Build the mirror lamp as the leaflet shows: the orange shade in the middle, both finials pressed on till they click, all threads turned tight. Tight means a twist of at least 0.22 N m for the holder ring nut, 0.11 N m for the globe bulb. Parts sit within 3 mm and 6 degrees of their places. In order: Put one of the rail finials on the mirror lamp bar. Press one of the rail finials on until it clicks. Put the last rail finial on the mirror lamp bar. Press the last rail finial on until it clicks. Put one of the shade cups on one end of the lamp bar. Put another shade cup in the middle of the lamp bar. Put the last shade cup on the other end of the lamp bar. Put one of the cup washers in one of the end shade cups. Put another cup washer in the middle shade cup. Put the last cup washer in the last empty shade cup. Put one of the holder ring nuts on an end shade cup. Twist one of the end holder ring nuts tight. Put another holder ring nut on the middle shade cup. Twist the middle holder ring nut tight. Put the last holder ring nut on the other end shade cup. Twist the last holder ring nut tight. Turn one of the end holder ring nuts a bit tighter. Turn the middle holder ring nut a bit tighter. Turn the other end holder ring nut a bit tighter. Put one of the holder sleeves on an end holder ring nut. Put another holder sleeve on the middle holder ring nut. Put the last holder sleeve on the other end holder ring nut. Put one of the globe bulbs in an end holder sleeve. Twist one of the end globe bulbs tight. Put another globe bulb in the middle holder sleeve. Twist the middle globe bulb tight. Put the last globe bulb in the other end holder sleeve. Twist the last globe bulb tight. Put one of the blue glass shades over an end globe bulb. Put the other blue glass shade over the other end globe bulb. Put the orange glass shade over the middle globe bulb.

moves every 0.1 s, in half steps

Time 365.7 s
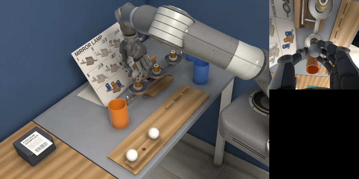C538 R486694525502600498584497446037t500471676i530519676m500531679r470520676e519595438

hold
R508498503
hold
R503498500500500500500
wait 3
R500500500
hold
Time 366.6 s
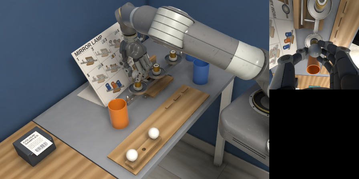C538 R486694525502600498582497443037t500471676i530519676m500532679r470520676e519596438

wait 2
Rt500513496m500484495
Rt500506498m500492498
Rt500499500i500501500m500500501
Rt500498500i500502500m500501500r500502500
Rt500497500i500503500m500503500r500503500
Rt500497500i500504500m500504499r500505500
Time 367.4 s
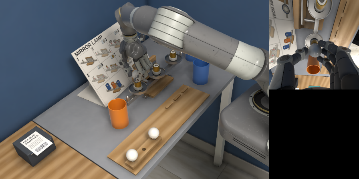C538 R486694525502600498582497443043t500468676i530521676m500535679r470522676e519596438

Rt500493500i500511501m500506499r500510501
Ri500511501m500502499r500510501
Ri500509501m500499499r500508501
Rt500499499i500505501m500497499r500505501
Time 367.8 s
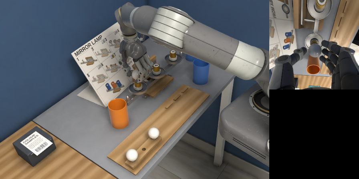C538 R486694525502600498582497443051t500463676i530532677m500537678r470532677e519596438

Ri500503501
hold
Rm500499500
Rr500501500
hold
Rt500498500i500502500m500501500r500502500
R504488502t500497500i500503500m500502500r500503500
R508474503499502499500
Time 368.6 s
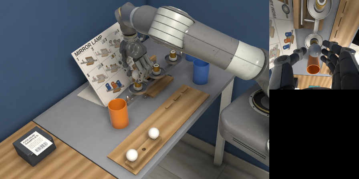C538 R486693525502600498582497443051t500462675i530536678m500536678r470536678e519595438

R508458500
R503448494500498500500
R499462473500490500500
R495490446500482500500
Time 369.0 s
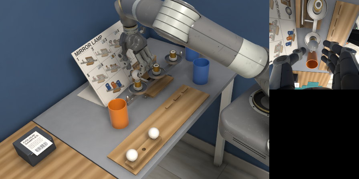C538 R487684522502600498584497445053t500461675i530537678m500537678r470537678e523590436

R492512422501476499500
R491520406501470499500
R492524399500466500500
R494524398499466499500
